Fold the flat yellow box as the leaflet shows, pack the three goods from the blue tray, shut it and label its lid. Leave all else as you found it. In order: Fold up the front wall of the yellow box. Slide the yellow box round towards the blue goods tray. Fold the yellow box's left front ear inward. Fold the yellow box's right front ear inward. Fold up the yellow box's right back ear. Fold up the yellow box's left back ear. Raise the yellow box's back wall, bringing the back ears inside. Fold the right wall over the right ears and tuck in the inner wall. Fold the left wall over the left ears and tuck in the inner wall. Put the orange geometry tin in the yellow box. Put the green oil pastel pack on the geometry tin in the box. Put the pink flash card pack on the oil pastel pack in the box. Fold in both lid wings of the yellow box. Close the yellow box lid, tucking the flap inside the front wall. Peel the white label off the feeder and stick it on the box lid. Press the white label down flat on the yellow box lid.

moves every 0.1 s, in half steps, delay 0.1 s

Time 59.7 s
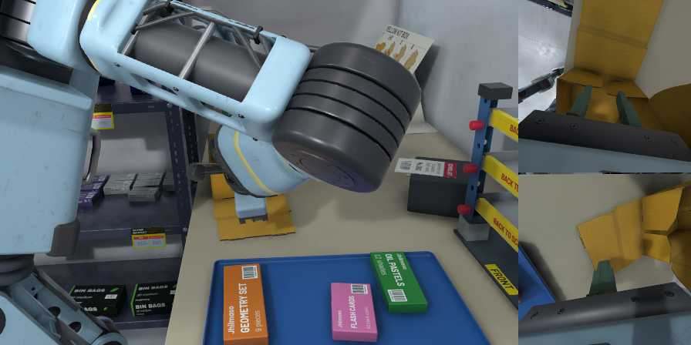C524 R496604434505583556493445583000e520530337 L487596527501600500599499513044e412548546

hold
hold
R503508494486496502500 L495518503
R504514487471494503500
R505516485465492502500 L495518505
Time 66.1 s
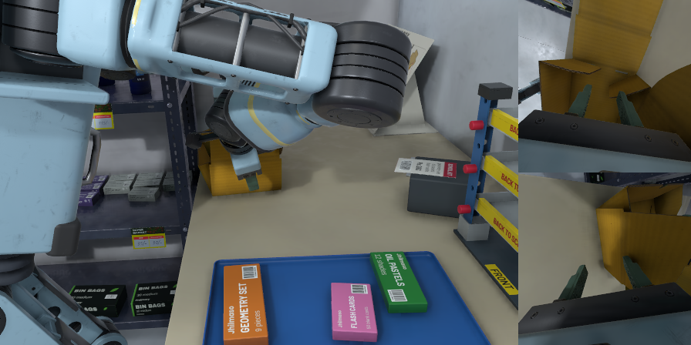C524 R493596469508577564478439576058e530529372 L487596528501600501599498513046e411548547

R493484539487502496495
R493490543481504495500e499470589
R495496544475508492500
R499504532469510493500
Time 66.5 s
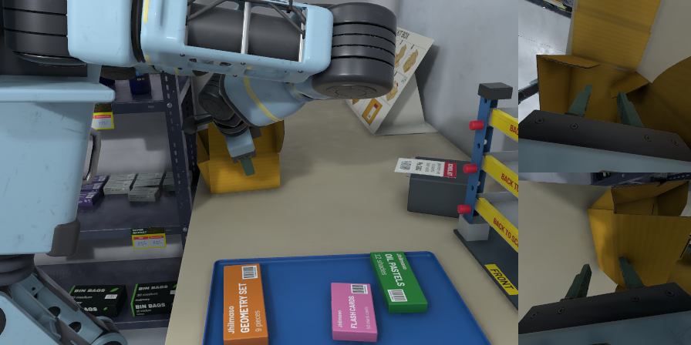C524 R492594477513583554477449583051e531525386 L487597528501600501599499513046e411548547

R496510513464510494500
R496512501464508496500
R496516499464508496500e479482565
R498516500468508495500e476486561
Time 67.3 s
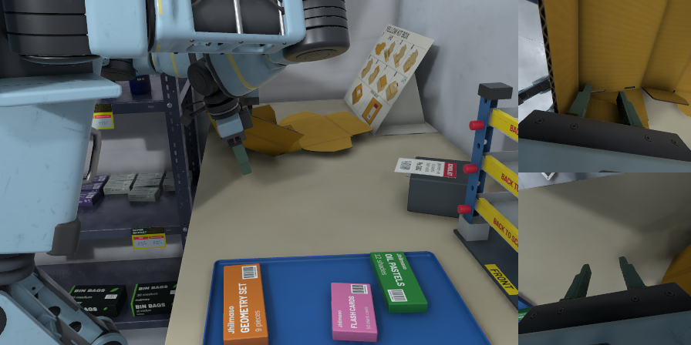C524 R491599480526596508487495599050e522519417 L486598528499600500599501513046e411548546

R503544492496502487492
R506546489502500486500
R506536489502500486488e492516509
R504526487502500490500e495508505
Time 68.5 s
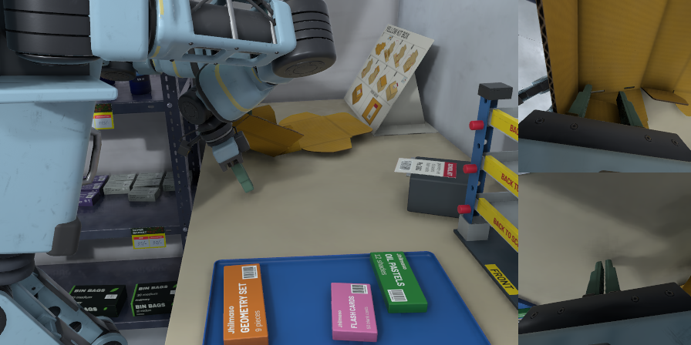C524 R492611476539592505488500599000e517525422 L486598528499600500599501513046e411548546

R500504498
R501510496
R499512494
R499510496
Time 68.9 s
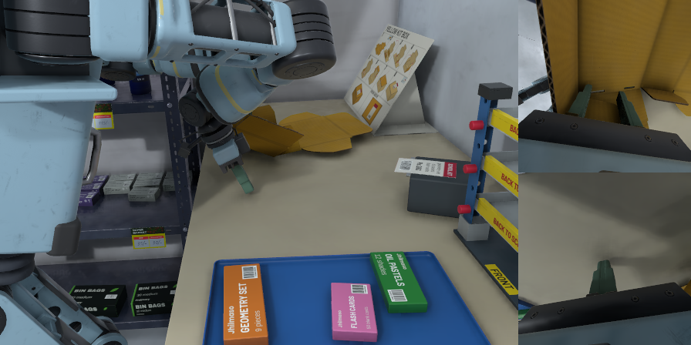C524 R493612475539592505488500599000e517525422 L486598528499600500599501513046e411548546

hold
hold
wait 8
R498460500 L504474511500498500494
R500418500500498500540e515446492 L507448521500496502500
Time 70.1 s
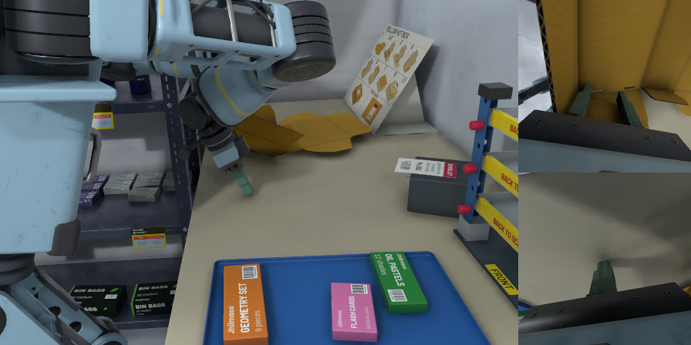C524 R492613475539592505488500599000e517526422 L486598528499600500599501513046e411548546

R504400501e518432491 L506432523500494502500
R510406500e517438485 L505434517
R532416501e518446475 L506432513500496502500e511452516
R558428504e520450463 L506432511500494502500e512434522
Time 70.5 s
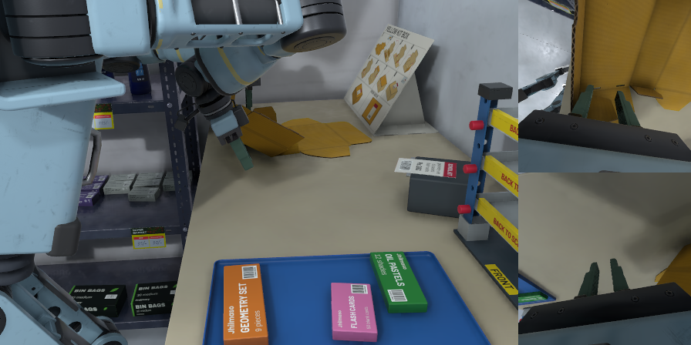C524 R493594475538592506487500599029e521514419 L487585533498600500599502516040e413543548

R576452505500500502500e521464457 L503434509500494502500e506432523
R586468508e519476459 L495438507500494502500e498438522
R578480505e514486466 L469458503e476462522
R560488504500498500500e510492475 L448484497500496502500e455480525
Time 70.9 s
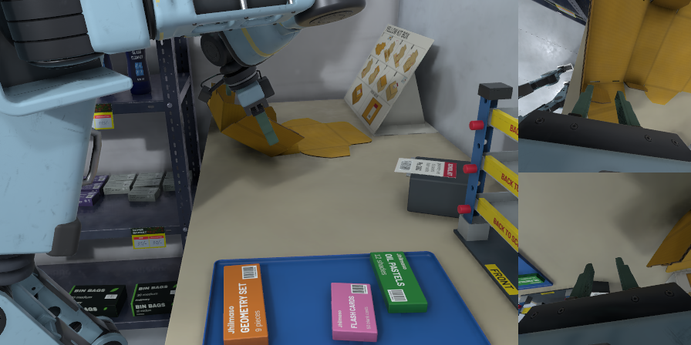C524 R509582476538592506487499599040e525505411 L488571535497600500598503521040e415529553

R534492504 L444498495498494502500e453482525
L456502495498494502500e463488518
L476502496
L492500499
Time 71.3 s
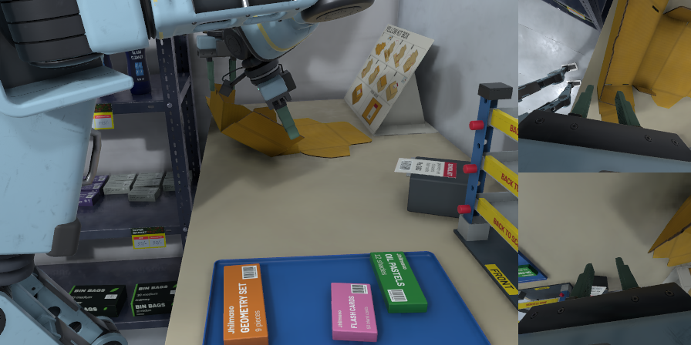C524 R517580477538592506486499599040e527504407 L477569534496600499597504524040e406525558

hold
hold
hold
L501526504500502500496
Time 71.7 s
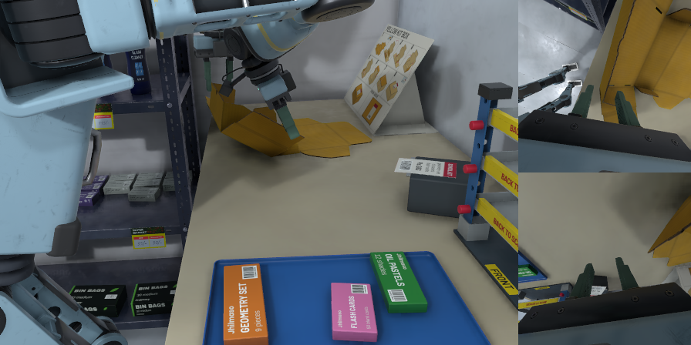C524 R517580477538592506486499599040e527504407 L476569534496600499597504524040e405525558

L503552507499504504476
L497562504498504514500
L494552501496502522475
L494534499495500519500
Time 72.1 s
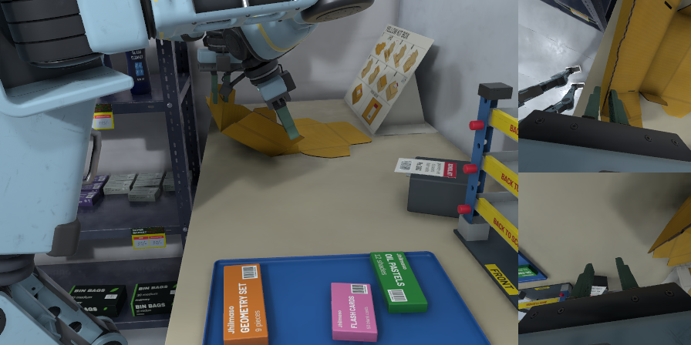C524 R517580477538592506486499599040e527504407 L476579535489599498597511522009e406528557

L498516500496500512500
hold
hold
L500500498500500500500
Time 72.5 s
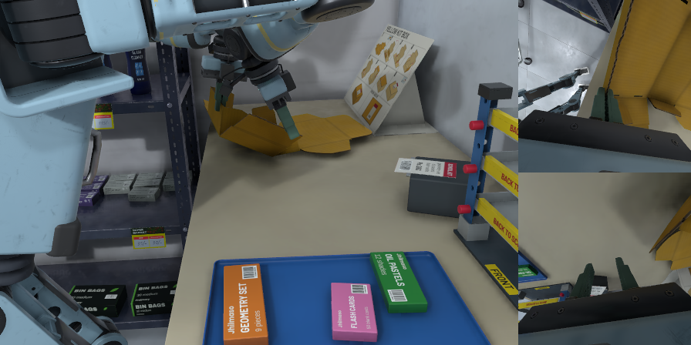C524 R517580477538592506486499599040e527504407 L475582535481598496596519522003e410530555

L498502498500500498500
L487514496502500486500
L475528492506500475500
L469540481507500469500
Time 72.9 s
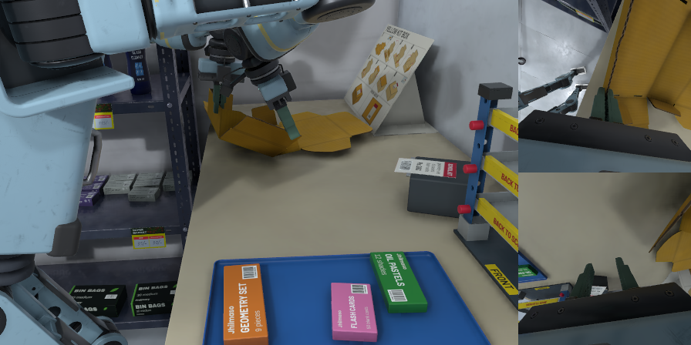C524 R517580477538592506486499599040e527504407 L473585534488599498597512522003e407531556

L470544471508500467500
L475546457508502465500
L481548444508504465500
L485548431508504467500
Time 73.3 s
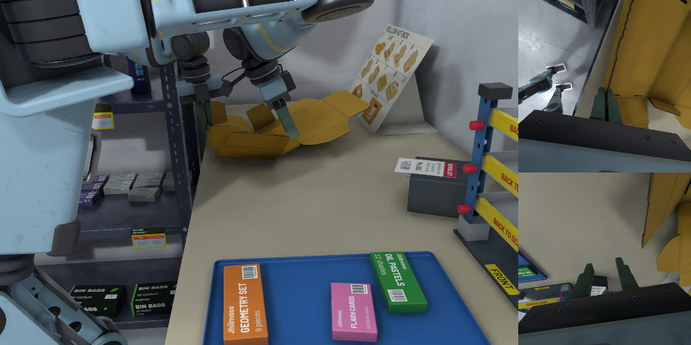C524 R517580477538592506486499599040e527504407 L467594526515599503597485521003e391536558

L491544421507504471500
L496534416506504477500
L502524413503504484500
L504518416501504496500e545538473
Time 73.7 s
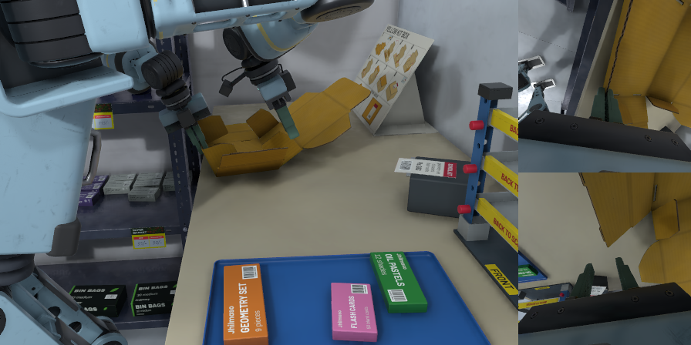C524 R517580477538592506486499599040e527504407 L466601509536593507591463518003e386545555

L506518416500506502500e560534469
L508516416499506506500e563534464
L506516418499506508500
L504516426
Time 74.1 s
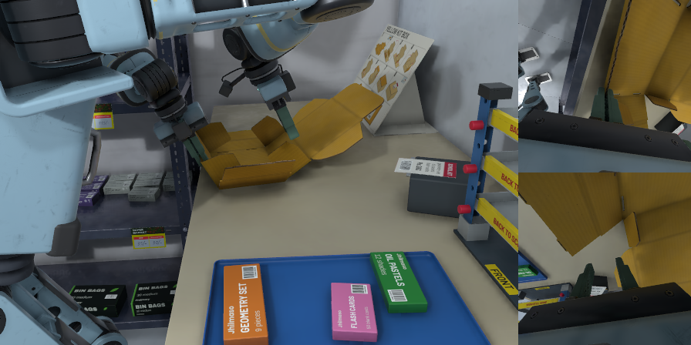C524 R517580477538592506486499599040e527504407 L468602491539592507590460516003e397553549

L502516438499504508500
L501514456501504508500
L501514472
L500514488
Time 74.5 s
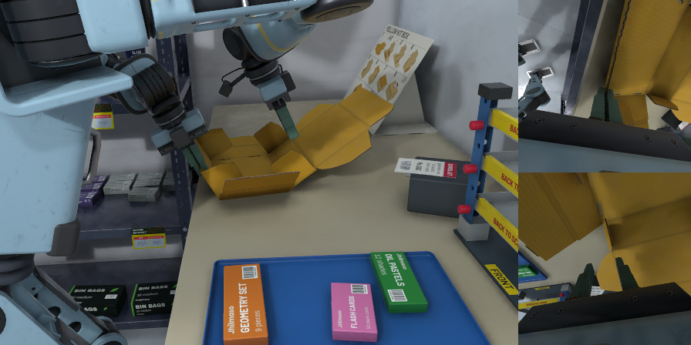C524 R517580477538592506486499599040e527504407 L469602479539592505591461514003e406558542

L498514498
hold
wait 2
R511530510499496508500
R517560517497492518500
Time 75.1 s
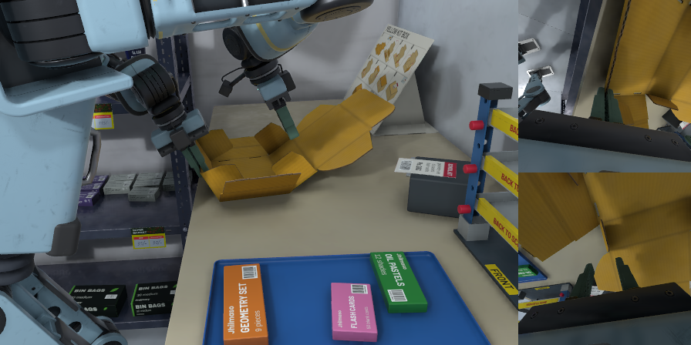C524 R517580477538592506486499599040e527504407 L469602477539592505591461514003e407559541

R514568513497494520500 L498510502
R505556505497498518500 L498504502
R498544502498498514500
R496534499498500512500e498516502
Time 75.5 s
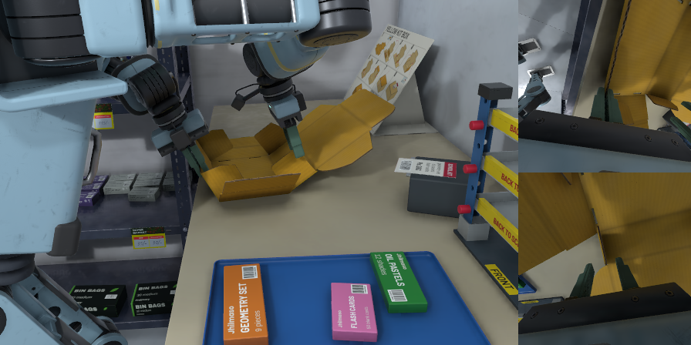C524 R519593480525597505482500598040e527513407 L469601477538592505591461514003e408559541

R498518500
L497506504
R500502500
R500502500500500500460
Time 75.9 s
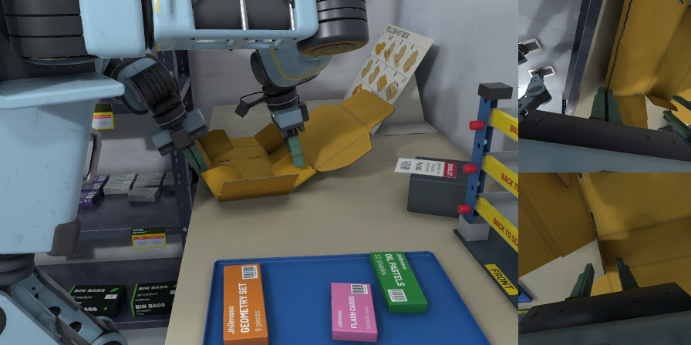C524 R519597480520598504482500598040e526515408 L469601477538592505591462514003e408559540

hold
hold
hold
hold
